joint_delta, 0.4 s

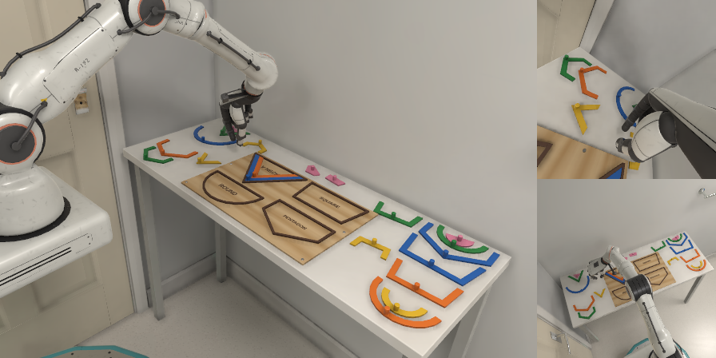R joints 2 52 72 30 61 -125, 758 105 62, 9 -2 -100, 24 97 0, 6, tips 21 47 177, 22 86 178, 9 63 104, -14 57 94, -31 56 84. Torso joints 551. Base. Camera -182 -835 690, 66 56 -51, 66 -75 3

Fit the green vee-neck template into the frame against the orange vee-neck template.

R429570374485488581499t500500500i500499500m500499502r500500500l500500501 B500500500
